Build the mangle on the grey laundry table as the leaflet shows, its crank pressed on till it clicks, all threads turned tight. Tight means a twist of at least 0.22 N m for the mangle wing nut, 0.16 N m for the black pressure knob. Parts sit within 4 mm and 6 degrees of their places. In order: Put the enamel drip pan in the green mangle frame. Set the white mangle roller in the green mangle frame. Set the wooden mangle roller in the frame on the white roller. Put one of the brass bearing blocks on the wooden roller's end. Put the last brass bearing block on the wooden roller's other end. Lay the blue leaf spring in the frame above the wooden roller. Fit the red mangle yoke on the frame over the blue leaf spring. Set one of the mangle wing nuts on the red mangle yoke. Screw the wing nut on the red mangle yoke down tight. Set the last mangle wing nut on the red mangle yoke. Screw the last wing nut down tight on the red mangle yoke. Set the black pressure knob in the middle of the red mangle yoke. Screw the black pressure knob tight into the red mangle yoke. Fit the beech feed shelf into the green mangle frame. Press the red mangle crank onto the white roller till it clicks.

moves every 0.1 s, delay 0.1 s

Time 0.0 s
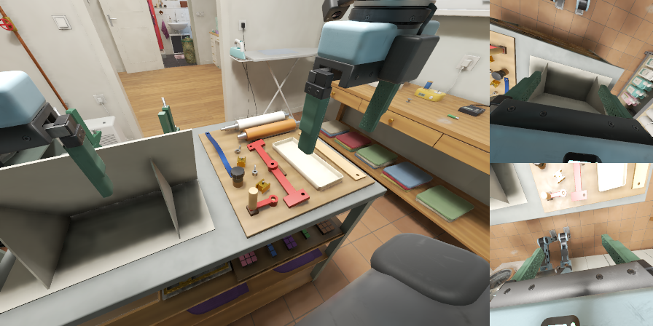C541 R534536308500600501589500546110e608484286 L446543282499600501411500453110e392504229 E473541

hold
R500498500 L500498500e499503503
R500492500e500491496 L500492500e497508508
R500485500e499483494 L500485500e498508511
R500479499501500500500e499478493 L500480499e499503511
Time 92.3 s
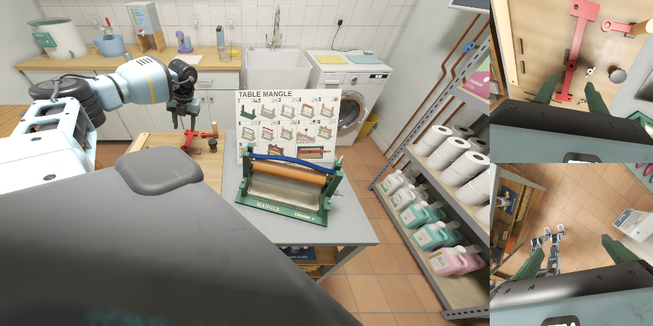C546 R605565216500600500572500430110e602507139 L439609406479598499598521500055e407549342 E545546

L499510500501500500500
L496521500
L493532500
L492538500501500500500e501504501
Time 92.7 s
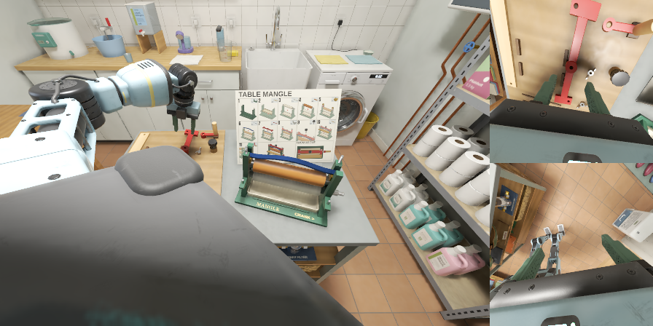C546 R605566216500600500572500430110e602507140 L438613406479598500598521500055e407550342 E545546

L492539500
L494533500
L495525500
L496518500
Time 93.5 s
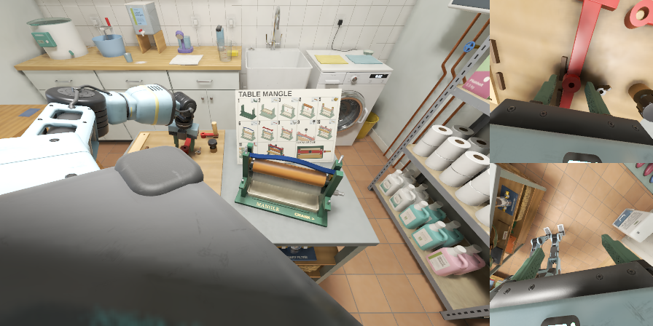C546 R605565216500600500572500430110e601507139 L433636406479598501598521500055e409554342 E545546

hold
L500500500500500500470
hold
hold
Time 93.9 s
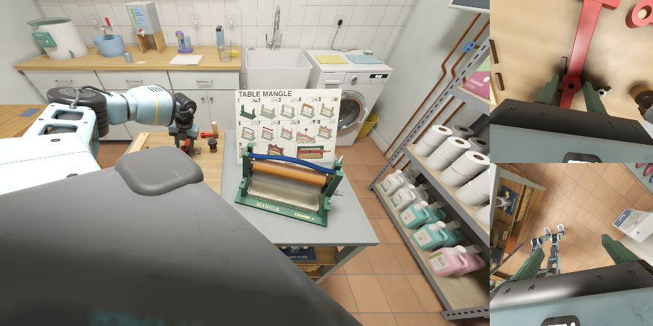C546 R605565216500600500572500430110e601507139 L433636406479598501598521500041e409554342 E545546

hold
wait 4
L500489500
L501477500
L502462500501500500500
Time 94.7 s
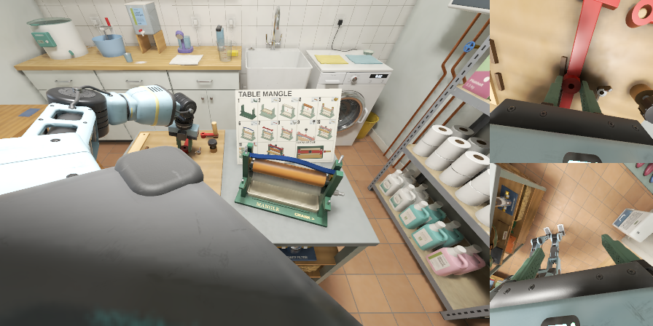C546 R605565216500600500572500430110e601507139 L433635405479598500598521500034e408554342 E545546

L505451497
L511448492500501500500
L518452486500504500500
L525460480499512499500
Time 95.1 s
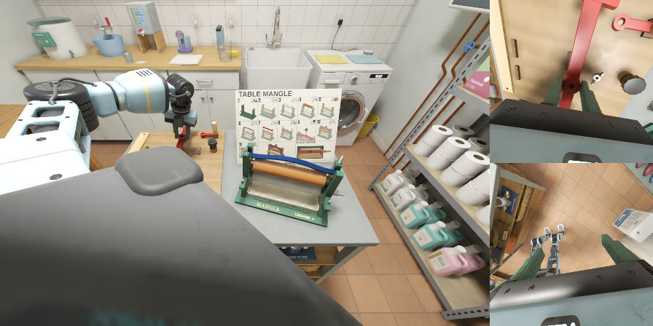C546 R605565216500600500572500430110e602507139 L435617404479598501598521499034e404550340 E545546

L531466475498520498500
L534470471497522498500
L537472470498520498500
L538473469498519499500
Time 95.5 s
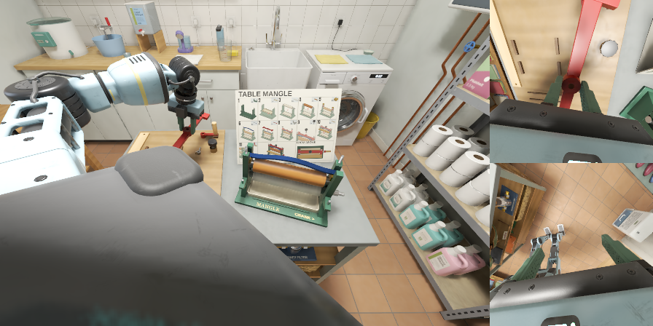C546 R605565216500600500572500430110e601507139 L447603394482598504595518474034e402547338 E545546

L538473469497519499500
L539473469497519498500
L539474469498519498500e513493509
L541475470498520498500
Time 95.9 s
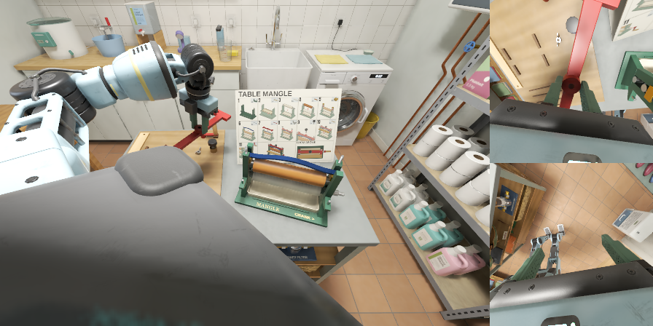C546 R605565216500600500572500430110e601507139 L463592381485599505584515448034e404546340 E545546

L542475471498521498500
L544479472497523498500
L546482475497523498500
L548485477498524498500
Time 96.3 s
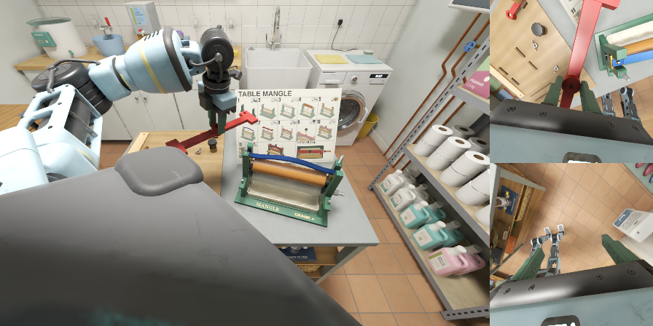C546 R605565216500600500572500430110e601507139 L481582368490599506563511423034e414543345 E545546

L550488479498525498500
L550491481497525498500
L551494483497526497500
L551496485497526497500e543496507
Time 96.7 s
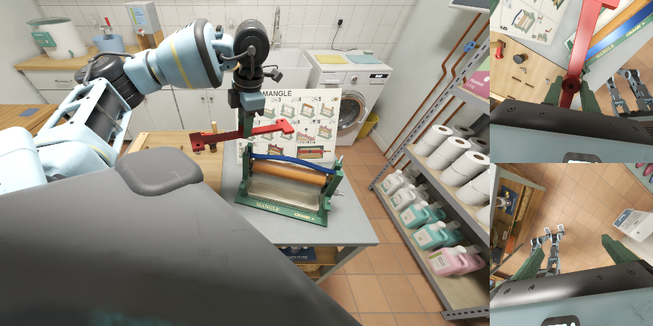C546 R605565216500600500572500430110e601507139 L503578360494600505530506405034e431542351 E545546

L552497485497526498500e545496504
L550497486497525498500e544497502
L545498488498523497500e539499500
L532502491498517498500e528502499
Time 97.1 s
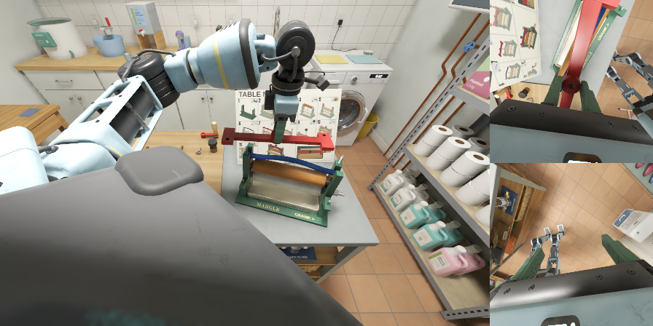C546 R605565216500600500572500430110e601507139 L525578354499600501490501401034e451541354 E545546

L520503495499511498500e517502498
L509508498e507504499
L503510499e502504500
Le500502500
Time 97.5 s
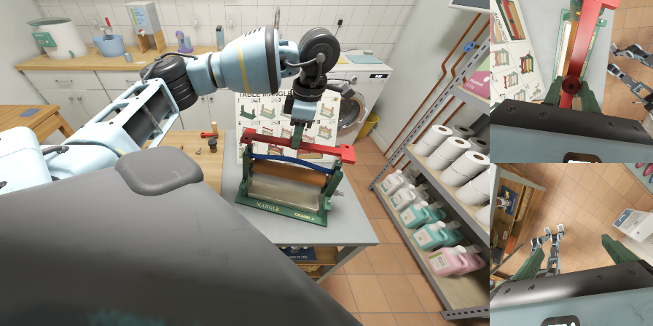C546 R605565216500600500572500430110e601507139 L536581351501600500471500404034e459543354 E545546

L500498499
hold
hold
L499498500
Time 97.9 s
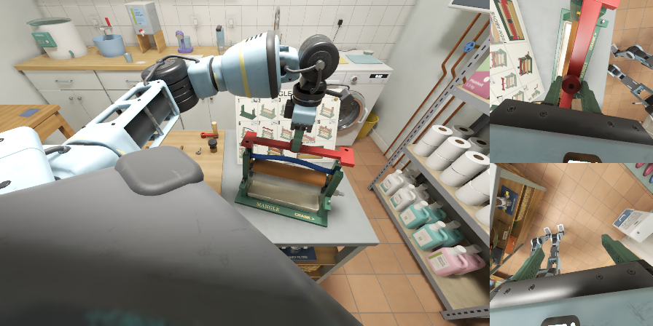C546 R605565216500600500572500430110e601507139 L536583351501600500472500404034e459544354 E545546

L499499500500501501500
L498500500501501501500
L498500500
L499500500
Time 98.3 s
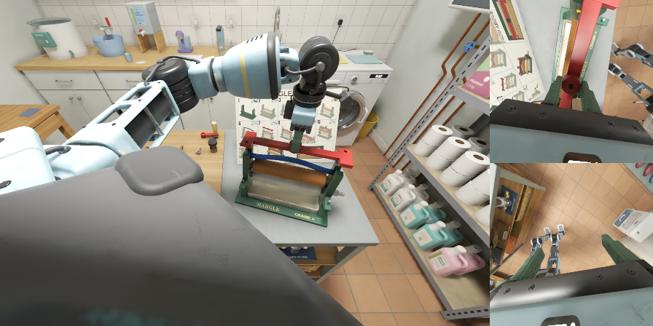C546 R605565216500600500572500430110e601507139 L536584351500600500471500404034e459544354 E545546

L500500499
L500501499
L500502499
L500503500
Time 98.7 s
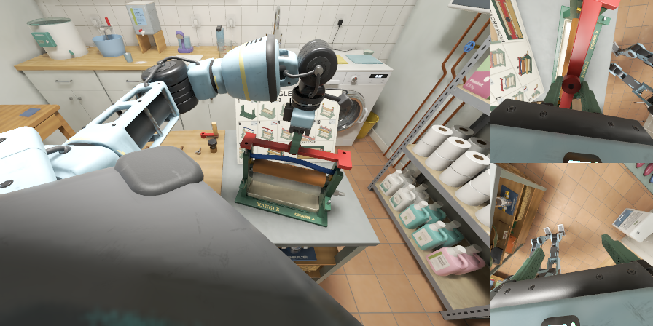C546 R605565216500600500572500430110e601507139 L535585351500600500471500404034e459545354 E545546

L500502500
L500502500
L500502499
L500502499
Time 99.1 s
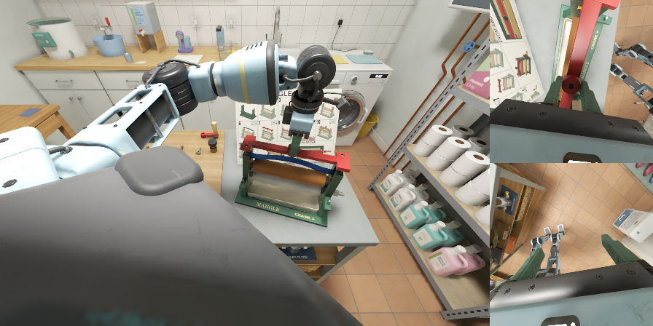C546 R605565216500600500572500430110e601507139 L536588351500600500471500404034e459546354 E545546

L499501500
L499501500
L500502499
L500502499
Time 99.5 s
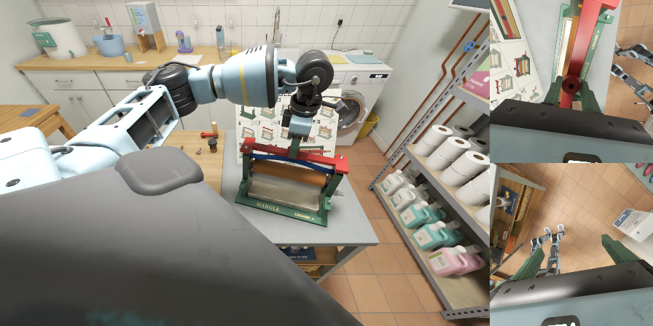C546 R605565216500600500572500430110e601507139 L535590351500600500471500404034e459547354 E545546

L500502500
L500501500
L500500500
hold
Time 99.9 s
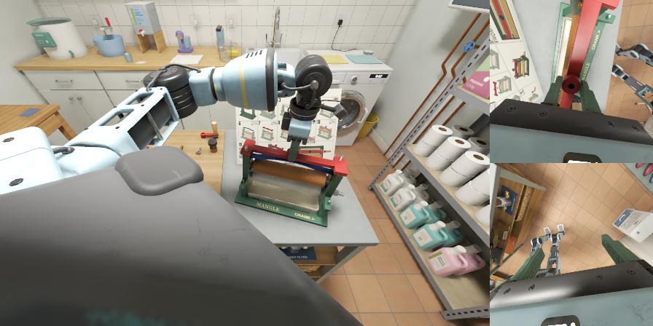C546 R605565216500600500572500430110e601507139 L535592351500600500471501404034e459548354 E545546

hold
L500501500500500500511
L501498500
L500490500
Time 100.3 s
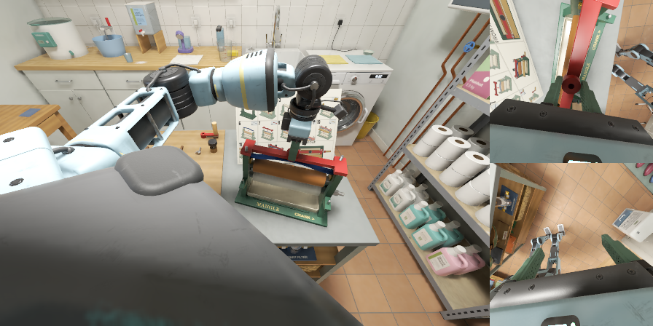C546 R605566216500600500572500430110e602507139 L536592351501600501471501404041e459548354 E545546

L498481501500500499513
L490475506
L479475512500501500500
L468483520
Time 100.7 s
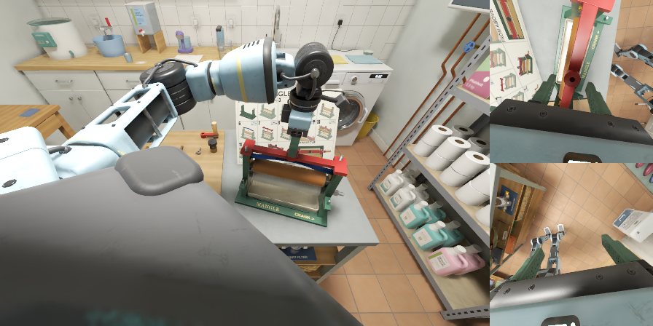C546 R605566216500600500572500430110e601507139 L534585352502600501471502404058e457545354 E545546

L460494525499502501500
L456500527
L456500527500502500500
L457502527e460499494
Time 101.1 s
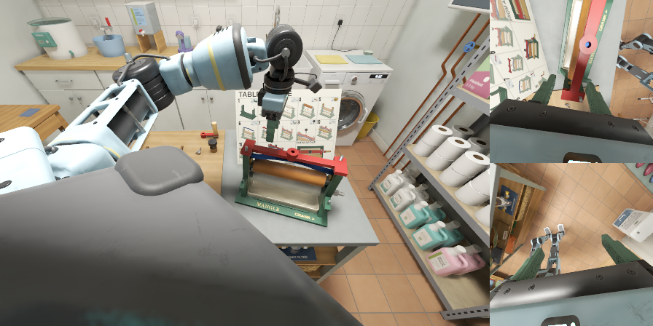C546 R605566216500600500572500430110e602507139 L518580362501600500469501405058e442544354 E545546

L458505526500501500500e464499493
L458509526500501501500e467502492
L458512526500502500500
L460516526500502500500
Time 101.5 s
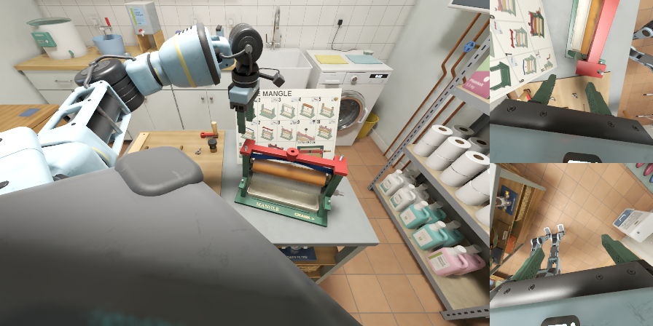C546 R605565216499600500572500430110e601507139 L499582373501600500467501406058e426544350 E545546

L460520525
L463524523500501500500
L464526522
L465529522500501500500
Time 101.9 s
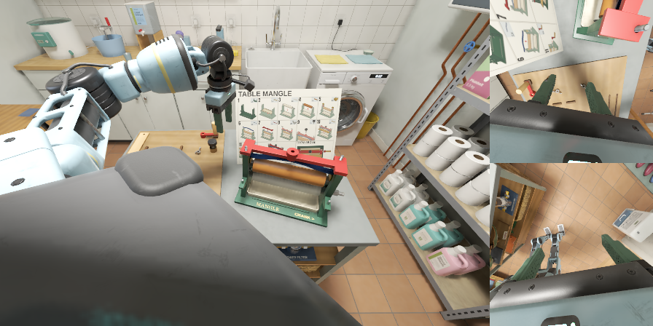C546 R605565216500600500572500430110e601507139 L481591384501600500465500406058e414546346 E545546

L466531521500502500500
L466532521
L466531521501501501500
L468530520
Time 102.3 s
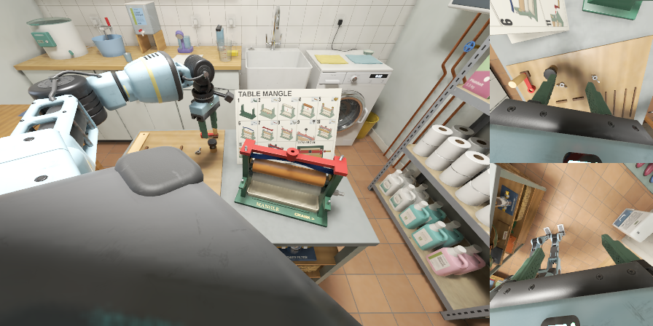C546 R605565216500600500572500430110e601507139 L466605393501600499463500407058e407549342 E545546

L470528518500501500500
L474524516500501500500
L479519513
L486514509
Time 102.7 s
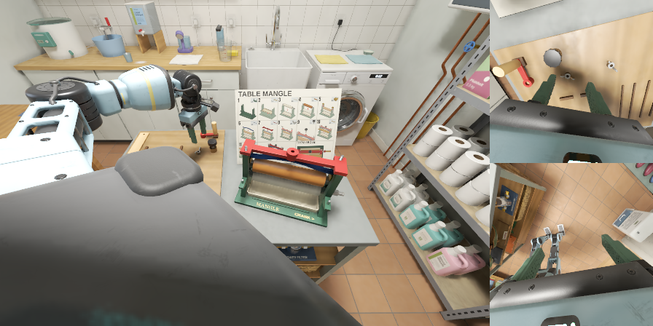C546 R605565216500600500572500430110e601507139 L453617401501600499461500408058e406550341 E545546

L491509506500501500500
L496504503
hold
hold
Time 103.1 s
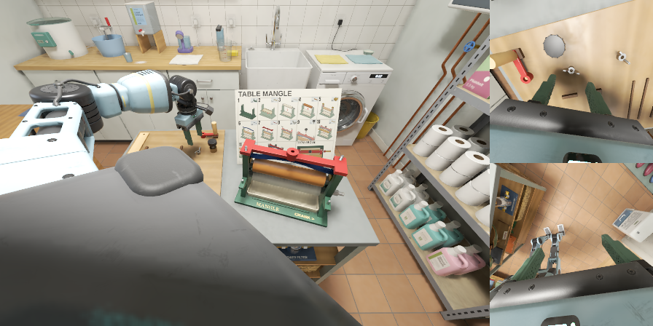C546 R605565216500600500572500430110e601507139 L448621404501600499461500408058e406551341 E545546

L500509499501500500500
L500519499
L500525500501500501500
L500526500
